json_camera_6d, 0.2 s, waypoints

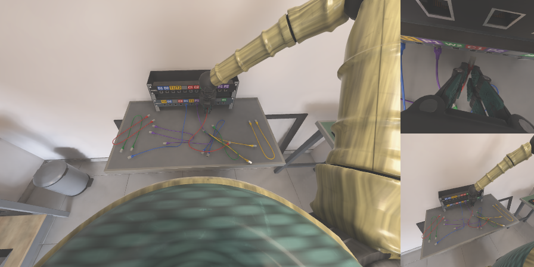R 43 -146 841, 3 36 93, 99 10 -7, 11. Base. Head -3 54. Camera 674, 0 -59 -81
{"arm": {"position": [0.043, -0.146, 0.841], "rotation": [0.116, -0.929, 0.352, 0.993, 0.098, -0.068], "gripper": 0.011}, "base": [0.000, 0.000, 0.000], "head": [-0.048, 0.940]}

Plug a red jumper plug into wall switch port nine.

{"arm": {"position": [0.042, -0.149, 0.843], "rotation": [0.110, -0.930, 0.350, 0.993, 0.093, -0.065], "gripper": 0.000}, "base": [0.000, 0.000, 0.000], "head": [-0.048, 0.939]}
